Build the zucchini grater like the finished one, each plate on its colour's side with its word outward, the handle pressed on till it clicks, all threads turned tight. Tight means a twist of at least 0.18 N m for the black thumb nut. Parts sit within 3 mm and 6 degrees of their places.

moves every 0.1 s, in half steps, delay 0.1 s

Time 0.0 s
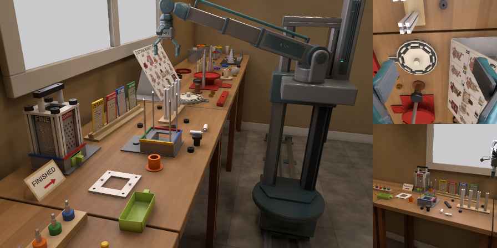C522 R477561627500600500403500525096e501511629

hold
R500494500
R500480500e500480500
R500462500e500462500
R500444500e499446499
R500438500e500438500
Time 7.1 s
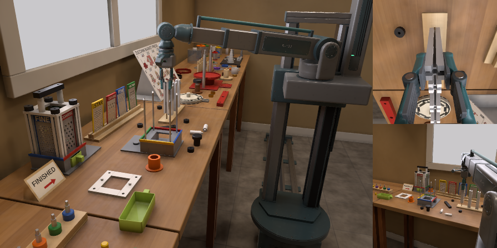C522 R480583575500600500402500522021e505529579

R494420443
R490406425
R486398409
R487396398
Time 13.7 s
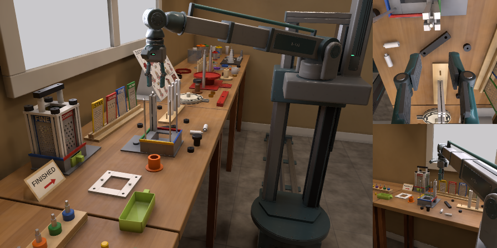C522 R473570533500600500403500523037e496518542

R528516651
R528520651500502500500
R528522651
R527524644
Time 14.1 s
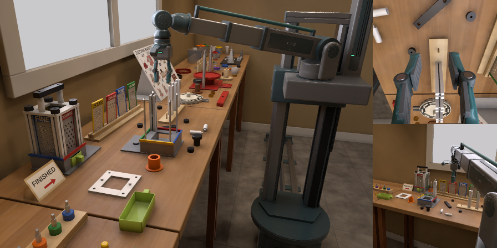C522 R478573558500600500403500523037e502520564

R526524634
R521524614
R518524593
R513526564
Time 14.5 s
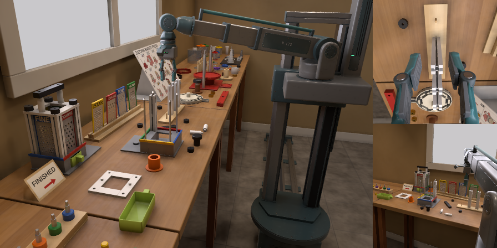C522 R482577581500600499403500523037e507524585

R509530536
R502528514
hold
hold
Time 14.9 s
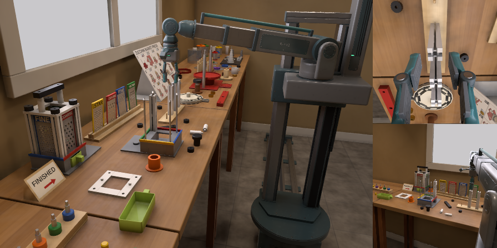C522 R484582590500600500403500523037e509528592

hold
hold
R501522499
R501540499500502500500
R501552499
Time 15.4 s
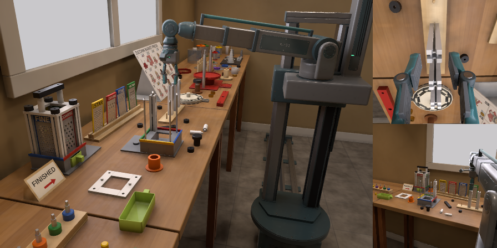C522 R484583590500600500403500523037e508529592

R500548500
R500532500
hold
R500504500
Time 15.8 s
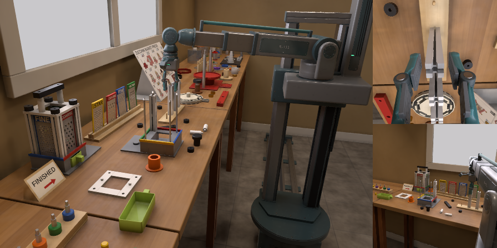C522 R484591590500600500403500524037e509536592

R500500500500500500475
hold
R500500500
hold
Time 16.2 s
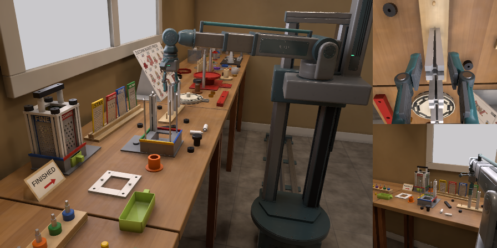C522 R484592590500600500403500524032e509537592

hold
hold
hold
hold
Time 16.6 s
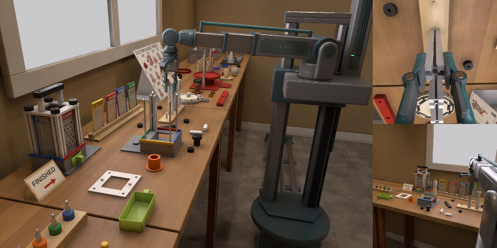C522 R484592590500600500403500524021e509537592

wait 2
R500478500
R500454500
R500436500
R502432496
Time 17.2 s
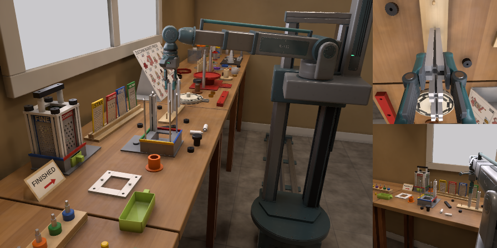C522 R484587590500600500403500524021e509534592

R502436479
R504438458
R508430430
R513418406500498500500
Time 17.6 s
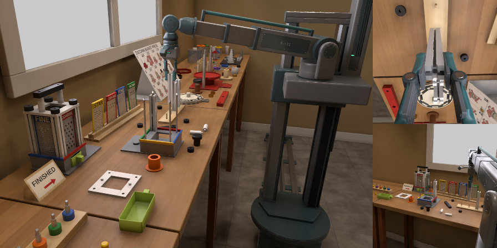C522 R484576586500600500403500524021e509525589

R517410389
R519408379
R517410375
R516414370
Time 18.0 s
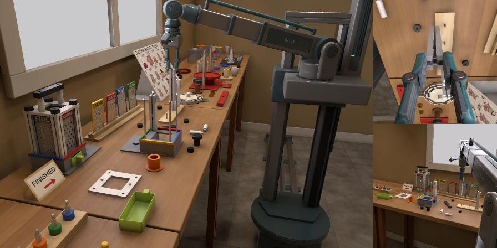C522 R487561567500600500403500523021e511512574

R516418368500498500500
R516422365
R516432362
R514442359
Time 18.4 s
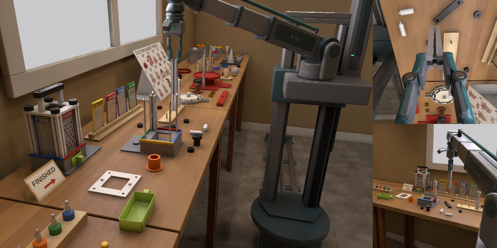C522 R490547545499600501403499523021e513500555

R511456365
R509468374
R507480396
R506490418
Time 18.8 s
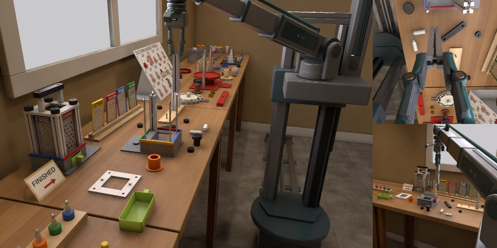C522 R492540522500600501403499523021e513492535

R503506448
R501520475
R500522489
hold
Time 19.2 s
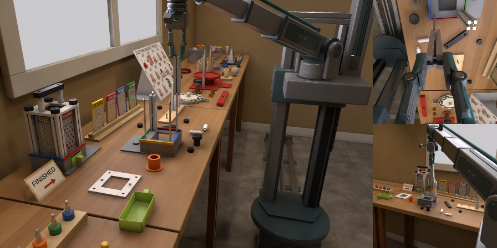C522 R493541514500600502403500523022e514492524

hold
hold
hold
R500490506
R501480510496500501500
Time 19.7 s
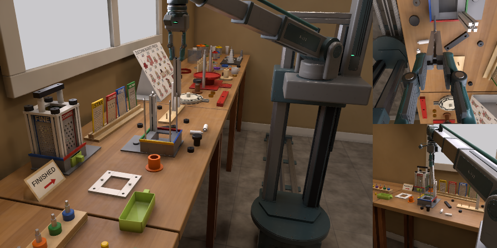C522 R493542514500600501403500523021e514493525

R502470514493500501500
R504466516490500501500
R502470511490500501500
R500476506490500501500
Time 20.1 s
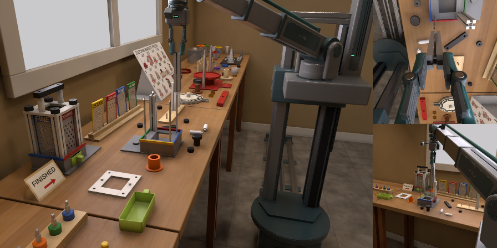C522 R493537516499600497403500523021e514490528

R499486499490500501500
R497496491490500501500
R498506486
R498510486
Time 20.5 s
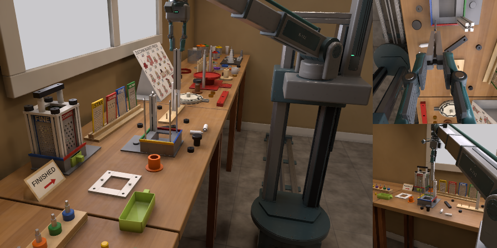C522 R493535515499600491403501523021e515487531

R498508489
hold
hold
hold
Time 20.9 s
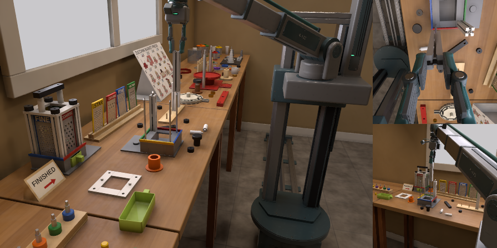C522 R493536514499599490403501523021e514489530

hold
R501504501
R501508501
R501512501
R500514500
R500514500
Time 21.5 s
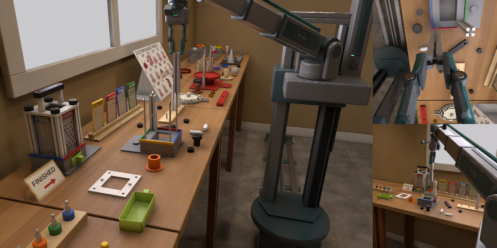C522 R493538514499599490403501523021e515490530

R500514500
R500512500
R500512500
hold
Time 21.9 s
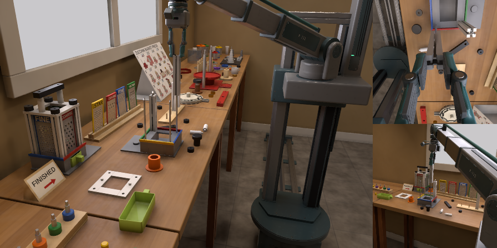C522 R493540514499599490403501523021e515492530

hold
hold
R500500500
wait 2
R500526500
R500556500
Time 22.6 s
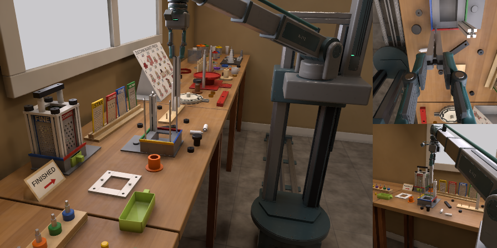C522 R493541514499599490403501523021e515493530

R500588500
R500604500
R500612500
R500612500
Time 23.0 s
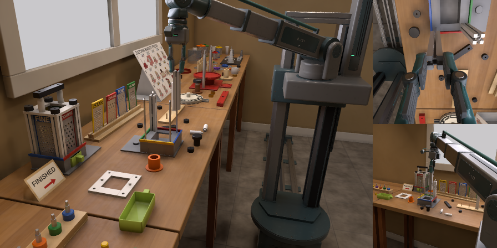C522 R493555514499599490403501523021e515503531

R500602500
R500588500
R500566500
R500546500
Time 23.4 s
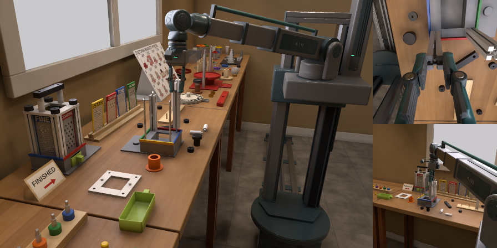C522 R493572514499599490403501523021e515519531

R500524500
hold
hold
R500500500
hold
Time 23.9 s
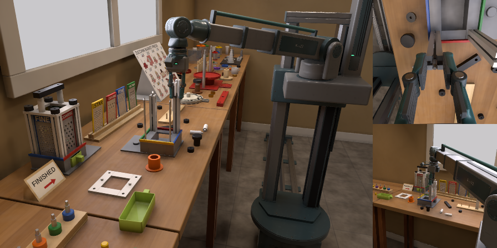C522 R493576514498599490403501523021e516524531

hold
hold
R500500500500500500513
hold
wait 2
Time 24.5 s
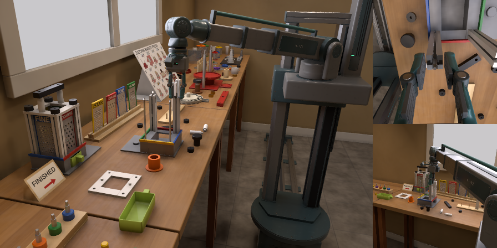C522 R493576514498599490403501523031e516523531

hold
R500482500
R501460501
R501442501
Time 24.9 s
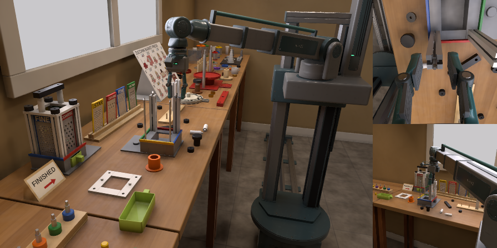C522 R493576514499599490403501523034e516523531

R500434503500500500503
R499448523
R497472549
R497494588503500500500
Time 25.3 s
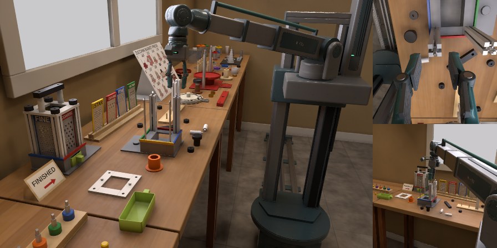C522 R493566514498599490403501523037e515514532

R494506617
R493512643504502499500
R493516654504502499500
R493520660506502497500
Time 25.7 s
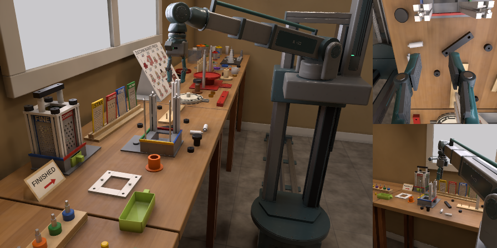C522 R492566532498600491403501523037e515514546

R493522660507500499500
R493524660507500499500
R493524660507502499500
R491528658507502499500
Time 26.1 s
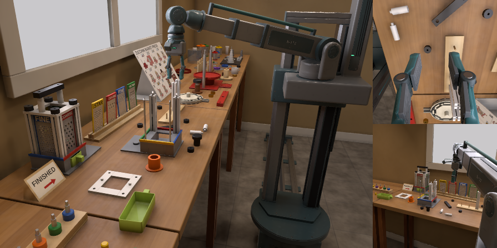C522 R490569559499600494403501523037e514517568

R491530658507502499500
R492532650
R492532638506502500500
R493530616
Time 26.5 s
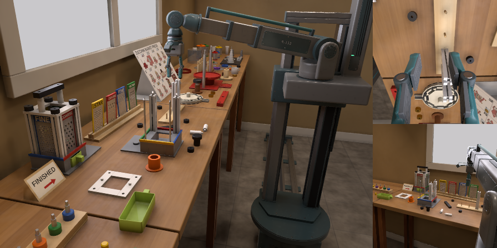C522 R489574586500600497403501524037e513522589

R494528593506500500500
R496530561
R499532534503500500500
R500526511
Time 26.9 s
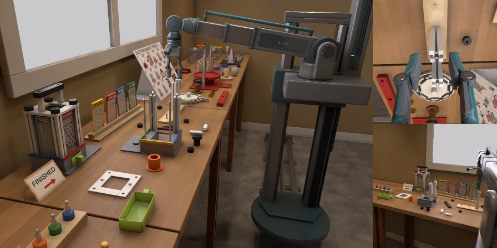C522 R487579603500600499403500525037e512526603

hold
R500506500
hold
hold
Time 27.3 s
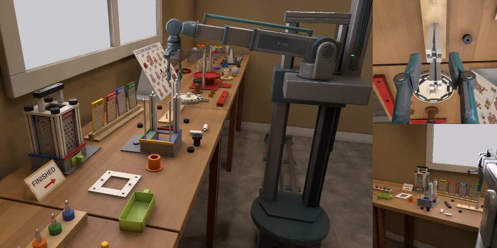C522 R487582604500600500403500525037e512529604

hold
R501520499
R501540499
R501554499
R500548500
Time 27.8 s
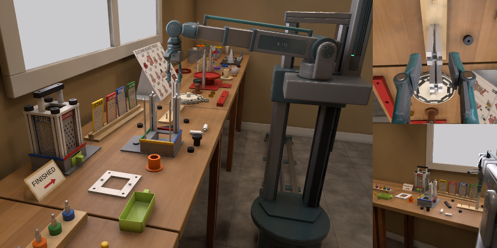C522 R488585604500600500403500525037e512531604

R500532500
hold
hold
R500500500500500500475
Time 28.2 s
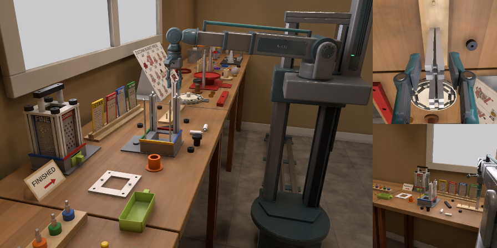C522 R488592604500600500403500525037e513537604

hold
hold
hold
hold
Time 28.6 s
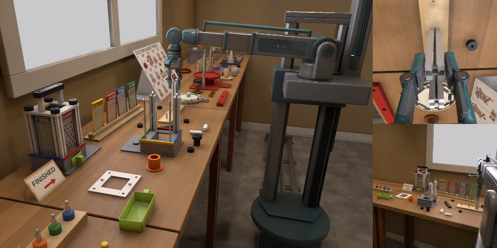C522 R488592604500600500403500525022e513537604

hold
hold
hold
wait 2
R500476500
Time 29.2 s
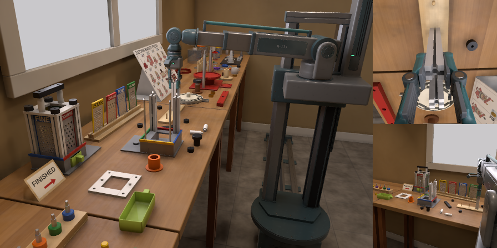C522 R488592604500600500403500525021e513537604

R500452500
R499436499
R499434493
R494438473
